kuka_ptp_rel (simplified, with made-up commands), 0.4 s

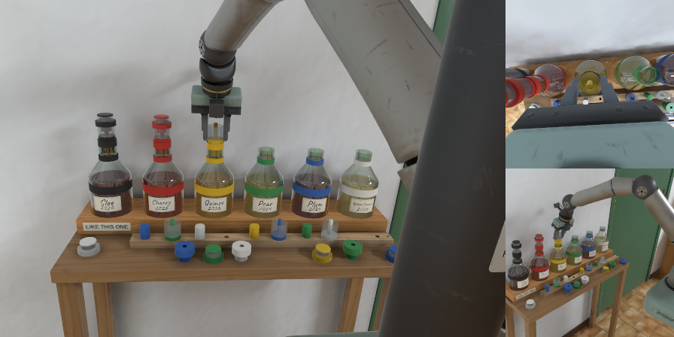R joints -34 39 -17 80 4 44 22, 669 235 982, 35 -1 -94, -3 -100 0, 37. Torso joints 496. Base. Camera -205 273 1228, 92 -14 -35, -13 -99 6

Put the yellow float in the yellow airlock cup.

PTP_REL {A1 -0.16, A2 -0.53, A3 0.00, A4 0.69, A5 0.02, A6 -0.22, A7 0.07}
GRIP(50.2)
